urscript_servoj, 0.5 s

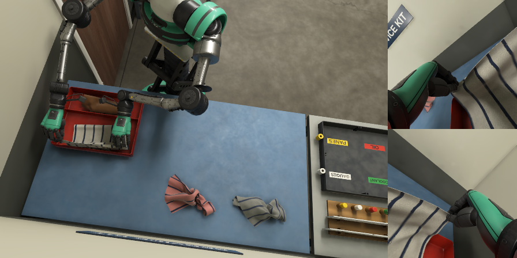R joints 79 17 -98 52 68 -5 19, 719 2 964, 42 29 -86, 71 49 51, 0, tips 17 40 125, 19 52 126, 4 48 125, -13 47 122, -28 49 109. L joints 80 35 -109 100 11 -94 118, 563 192 932, 42 29 -86, -70 -50 -51, 0, tips 15 -44 125, 23 -50 125, 4 -51 127, -12 -47 121, -27 -49 109. Torso joints 328. Base. Camera 655 625 2083, -31 -19 -93, -66 75 7
servoj([1.3812, 0.2994, -1.7081, 0.9107, 1.1864, -0.0942, 0.3321]) # right
rq_move(255) # right
set_thumb([0.017, 0.040, 0.125]) # right
set_index([0.019, 0.052, 0.126]) # right
set_middle([0.004, 0.048, 0.125]) # right
set_ring([-0.013, 0.047, 0.122]) # right
set_little([-0.028, 0.049, 0.109]) # right
servoj([1.4020, 0.6085, -1.9077, 1.7461, 0.1850, -1.6448, 2.0620]) # left
rq_move(255) # left
set_thumb([0.015, -0.044, 0.125]) # left
set_index([0.023, -0.050, 0.125]) # left
set_middle([0.004, -0.051, 0.127]) # left
set_ring([-0.012, -0.047, 0.121]) # left
set_little([-0.027, -0.049, 0.109]) # left
set_torso([0.328])
set_base([0.000, 0.000, 0.0000])

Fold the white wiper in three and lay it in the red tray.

servoj([1.3676, 0.3044, -1.6917, 0.9144, 1.1654, -0.0962, 0.3347]) # right
set_thumb([0.018, 0.062, 0.116]) # right
set_index([0.019, 0.038, 0.120]) # right
set_middle([0.005, 0.043, 0.122]) # right
servoj([1.3967, 0.6068, -1.9095, 1.7434, 0.1808, -1.6442, 2.0656]) # left
set_thumb([0.018, -0.065, 0.116]) # left
set_index([0.020, -0.041, 0.121]) # left
set_middle([0.005, -0.041, 0.123]) # left
set_base([0.000, 0.000, 0.0002])
